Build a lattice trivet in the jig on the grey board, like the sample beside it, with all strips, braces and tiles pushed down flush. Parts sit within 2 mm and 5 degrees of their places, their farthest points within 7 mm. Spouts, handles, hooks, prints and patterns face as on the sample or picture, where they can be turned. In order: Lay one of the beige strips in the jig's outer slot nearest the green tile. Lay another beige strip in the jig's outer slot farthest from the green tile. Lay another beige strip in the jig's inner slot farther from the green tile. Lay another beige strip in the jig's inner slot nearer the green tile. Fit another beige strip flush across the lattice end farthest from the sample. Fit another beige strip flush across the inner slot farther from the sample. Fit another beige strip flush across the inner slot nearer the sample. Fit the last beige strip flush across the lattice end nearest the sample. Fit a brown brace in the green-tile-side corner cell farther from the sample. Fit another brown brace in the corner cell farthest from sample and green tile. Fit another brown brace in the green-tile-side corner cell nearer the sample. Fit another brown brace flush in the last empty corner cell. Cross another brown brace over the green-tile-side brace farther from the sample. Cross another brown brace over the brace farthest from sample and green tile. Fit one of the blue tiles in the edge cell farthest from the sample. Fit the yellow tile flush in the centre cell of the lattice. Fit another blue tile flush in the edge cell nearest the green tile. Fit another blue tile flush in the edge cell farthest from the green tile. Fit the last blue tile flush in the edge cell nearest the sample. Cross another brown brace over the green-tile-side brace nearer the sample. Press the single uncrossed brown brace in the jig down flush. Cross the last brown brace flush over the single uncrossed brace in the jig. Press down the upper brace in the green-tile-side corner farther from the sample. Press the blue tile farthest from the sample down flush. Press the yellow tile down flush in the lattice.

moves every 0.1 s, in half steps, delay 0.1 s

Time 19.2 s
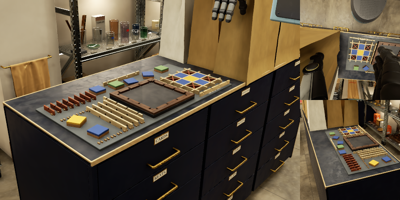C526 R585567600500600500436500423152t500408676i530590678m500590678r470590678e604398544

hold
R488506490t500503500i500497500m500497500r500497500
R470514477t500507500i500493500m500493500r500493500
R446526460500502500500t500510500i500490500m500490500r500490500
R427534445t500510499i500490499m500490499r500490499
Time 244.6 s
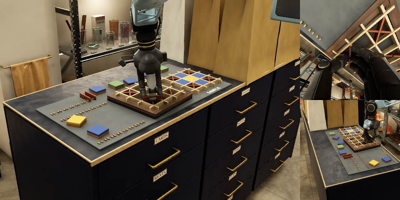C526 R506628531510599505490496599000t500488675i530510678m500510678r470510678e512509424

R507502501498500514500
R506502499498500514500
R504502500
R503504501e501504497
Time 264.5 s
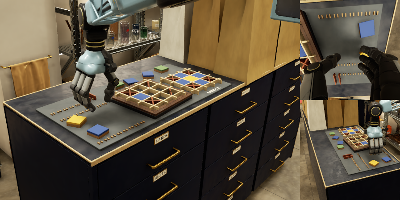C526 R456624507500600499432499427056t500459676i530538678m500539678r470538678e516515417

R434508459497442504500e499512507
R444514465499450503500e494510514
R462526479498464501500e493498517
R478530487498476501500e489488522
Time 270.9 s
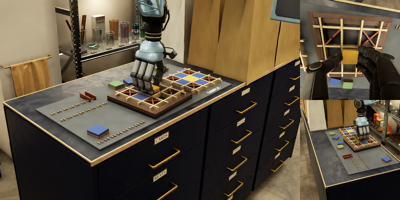C526 R504627551498600496436496423043t500467675i530531678m500533678r470531678e505508449

R500508500
R500510500
R500510500
R500510500
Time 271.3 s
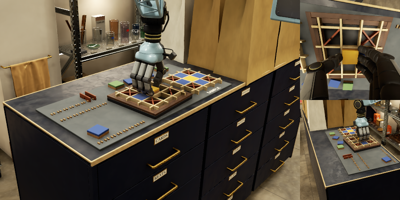C526 R504629551498600496436496423043t500467675i530531678m500533678r470531678e505509450

hold
hold
R500506500t500510498i500494499m500493499r500495499
Rt500501500i500500501m500500501r500500501
R500504500t500499500i500501500m500501500r500501500
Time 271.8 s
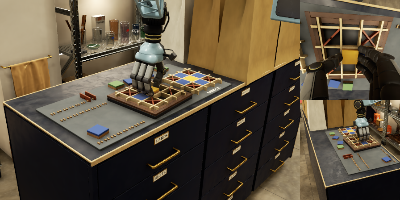C526 R504629551498600496436495423045t500465676i530531678m500533678r470531678e505508450

R500502500
R500492500t500500499i500501500m500501500r500501500e501498493
R501478502t500499500i500501500m500502500r500501500e501496493
R505472509504500498500t500496500i500505500m500505500r500505500
R507476519505500497500m500504500
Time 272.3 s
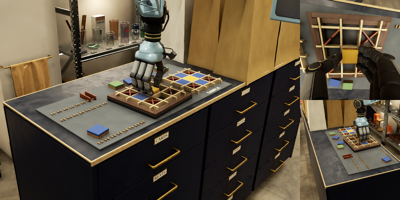C526 R504627551498600496436496423047t500464675i530532678m500535678r470532678e505508449

R508488529505498497500i500504500r500504500
R510496537505498497500i500502500r500502500
R511502535507498496500
R509504527509500495500
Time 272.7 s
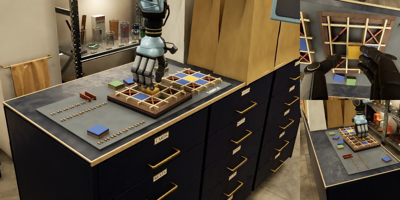C526 R506624557500600500437500422054t500461675i530537678m500538678r470537678e504508452

R505508513e504522494
R500510504e503516496
R500512500e502512499
R500516500m500499500
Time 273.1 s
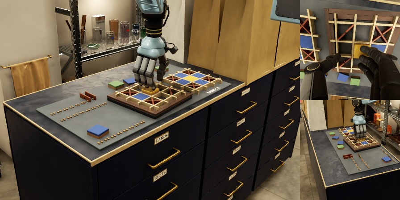C526 R507625560502600503437504422055t500461675i530538678m500538678r470537678e505511451

R502518499502500499500
R500518500i500501500
R501518502
R501518502
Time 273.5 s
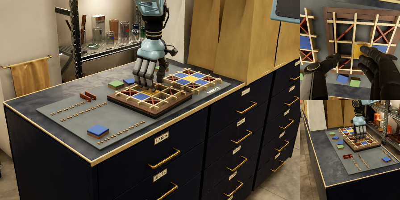C526 R507627560502600503437504422054t500461675i530537678m500538678r470537678e505512452

R500518500
R500520500
Ri500502501
Rm500501501
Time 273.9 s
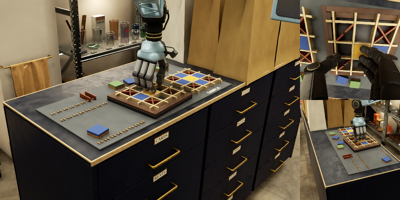C526 R507628560502600502437503422053t500461675i530537677m500537677r470537678e505512453

Ri500503502
Rm500501502
Rm500502502
Ri500504502
R500514500t500499500i500504502r500501500
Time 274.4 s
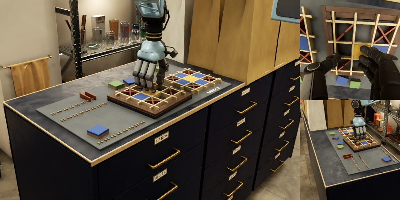C526 R507628560502600502437502422054t500461675i530537677m500538677r470537678e505512453

R500494504504502498500m500502502
R499476516504506498500i500505502m500503502e499492498
R493472553502520499500i500502500m500501500e495492538
R489480589501534502500i500499499m500499499e493498587
R486494619497546504500i500498499e495500622
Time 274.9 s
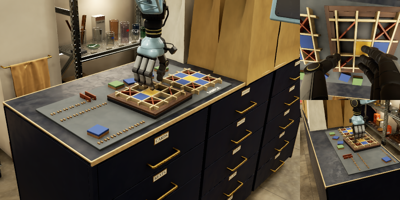C526 R506624567502600502430503428057t500460675i530541679m500540679r470538678e504511462

R486500631497552504500i500498499e501502634
R484498632498552505500e508504635
R485500629498552505500i500499500e516508633
R486506619498548505500e521510622
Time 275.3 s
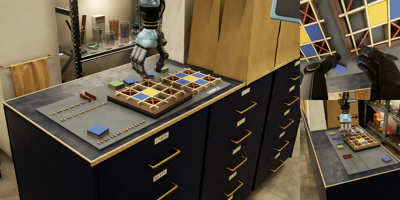C526 R503624593500600499410500457055t500460675i530539678m500539678r470538678e505512489

R489514602501542506500e523512603
R492526567501528506500e520520566
R496532536502516504500
R497524513
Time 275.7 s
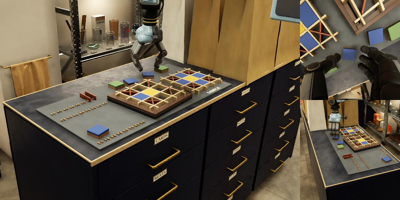C526 R501628611498600499402498482056t500460675i530539678m500539678r470538678e510516505

R499510503501502502500
hold
hold
hold
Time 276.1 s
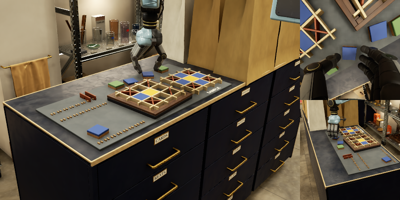C526 R501630612497600499401497484056t500460675i530539678m500539678r470538678e510516506

R502504499500502500500
R504508500
R504512500500502500500
R502512499
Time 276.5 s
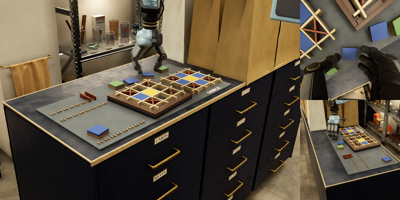C526 R501631612497600499401497485056t500460675i530539678m500539678r470538678e510517506

R502512499
R502512499
R500512500
R500512500
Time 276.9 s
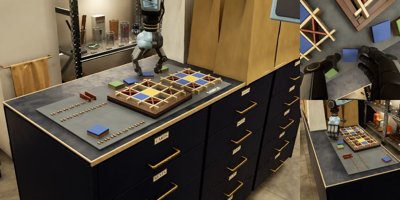C526 R502634611497600499401497485056t500460675i530539678m500539678r470538678e511518506

R500512500
R502510499
R500506500
hold
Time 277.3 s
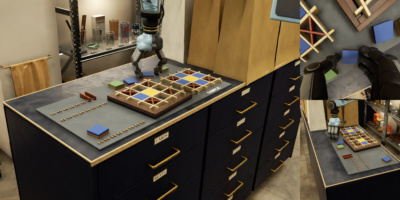C526 R502636612497600499401497485056t500460675i530539678m500539678r470538678e511519507

hold
R502500499
Rt500501500i500498500m500498500r500499500
R500500500t500504500i500495500m500495500r500495500
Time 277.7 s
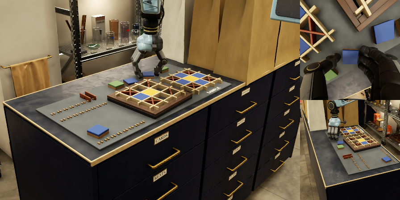C526 R502636611497600499401497485055t500460675i530539678m500539678r470538678e511519507

R498500501i500495500m500495500
Rt500504500i500495500m500495500r500495500
R500498500t500504500i500495500m500495500r500495500
R500484500t500504500i500495500m500499500r500495500e497496495
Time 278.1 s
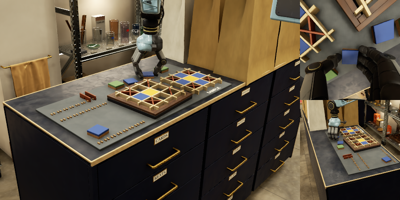C526 R501636612497600499401497485047t500464676i530532678m500533678r470532678e511519507

R498468496i500499500m500498500r500499500e494488488
R497450481500494500500t500512497i500495499m500493498r500496499e486472473
R494444462500488500500t500520494i500491497m500489497r500492497e481462454
R489454429500472500500t500522493i500490497m500488497r500490497e476466427
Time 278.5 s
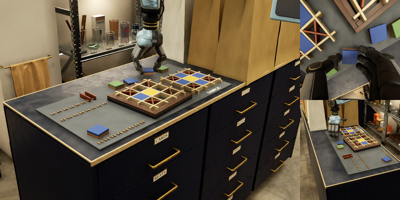C526 R501627608497600499402497481044t500466675i530530678m500533678r470531678e508514501

R486474402500460500500t500522493i500488497m500486496r500488497e476478404
R484490385500452500500i500489497e479484392
R485498382501452497500e484488389
R482500381499450498500m500486497e490492393
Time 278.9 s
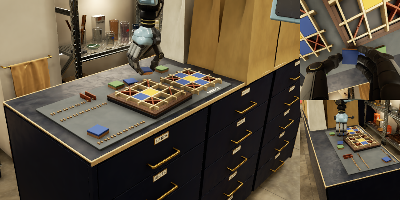C526 R498624589496600499410496456043t500466675i530530678m500532678r470530677e505510486

R481500384499452498500e496492394
R485500395499456498500e500494403
R489502412499464498500e503498422
R492510437497474499500
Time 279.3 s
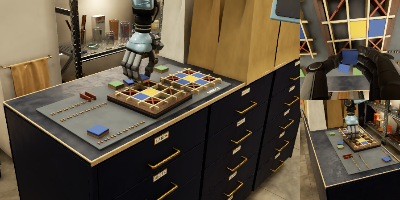C526 R494624565498600498431497427043t500466675i530530678m500532678r470530677e504509460

R494518462498484501500
R498516483500492500500
hold
hold
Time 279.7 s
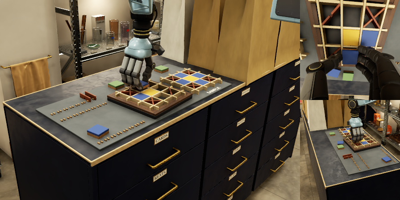C526 R493627559498600498437497422043t500466675i530530678m500532678r470530677e504509456

hold
hold
hold
R500500500499500498500
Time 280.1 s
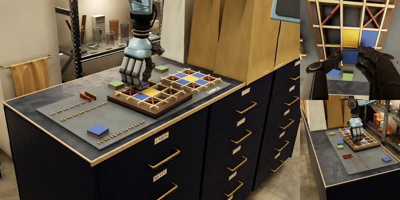C526 R493627560498600498437497422043t500466675i530530678m500532678r470530677e504509456

R500502500
R500504500498500496500
R500506500
R500508500
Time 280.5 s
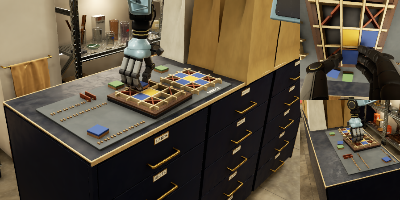C526 R493627559500600497437498422043t500466675i530530678m500532678r470530677e504510457

R500508500
R500508500
R500510500
hold
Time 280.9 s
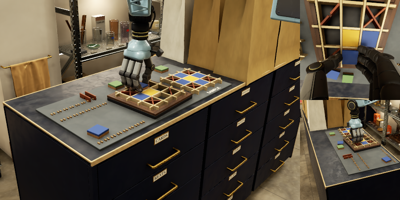C526 R493629559500600497437497422043t500466675i530530678m500532678r470530677e504510457

R500508500
hold
R500508500500500500500
hold
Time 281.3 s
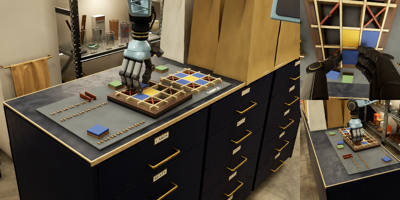C526 R493629559499600497437497422043t500466675i530530678m500532678r470530677e504510457

hold
R500506500t500511497i500495499m500493498r500495499
R500504500t500501500i500500501m500499500r500499500
Rt500499500i500501500m500501500r500501500
R500500500e501508497
R501490502t500500499i500501500m500501500r500501500e500498496
R501478502t500499500i500501500m500501500r500501500e499488494
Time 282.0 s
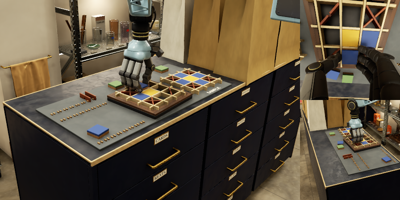C526 R493629559499600497437497422047t500464675i530531678m500534678r470532677e504511457

R503470510502500499500t500496500i500505500m500505500r500505500e499490498
R507476519505500497500t500496500i500506500m500504500e500498500
R511488530e499502512
R511496535505500497500i500503500r500502500e499506516
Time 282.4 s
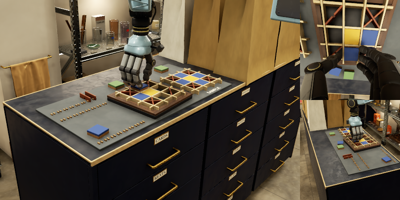C526 R494624562500600499437499422053t500461675i530536678m500538678r470536678e504509457

R511502535505500497500t500499501e500514518
R507504528507500496500r500501501
R505508515
R503512505
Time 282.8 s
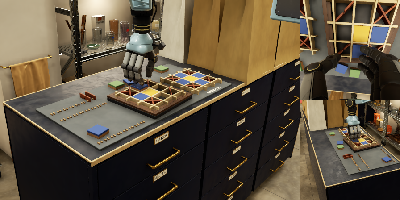C526 R496624568502600502437503422055t500460676i530538678m500538678r470537678e504511460

R503514501
R500514500
R500516500
R500518500
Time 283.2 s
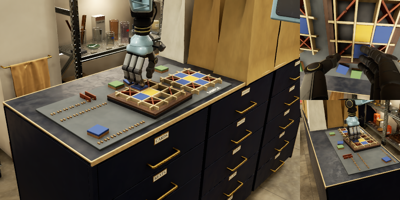C526 R496626569502600503437503422055t500460676i530538678m500538678r470538678e504512460

R500518500502500499500
R500518500i500501501
R502518499
R502518499
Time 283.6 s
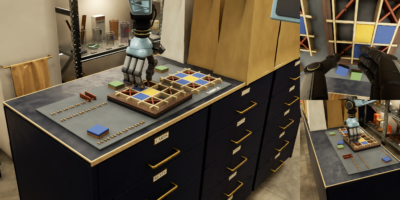C526 R496628569502600503437504422055t500460676i530537678m500538678r470538678e504513461

Ri500502501
Rm500501501
hold
hold
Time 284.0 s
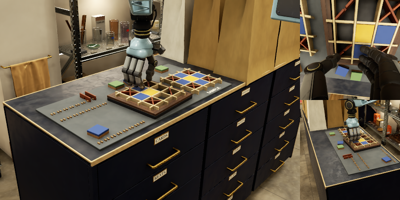C526 R496628569502600502437503422055t500460676i530537678m500538678r470538678e504513462

R500494496504504498500t500500499i500503501m500502501r500501499e502506486
R496476488502512499500i500504501e501492475
R488470468502530499500i500502501r500501500e501480462
R480478447500548500500t500499500i500499500m500500499e501474454
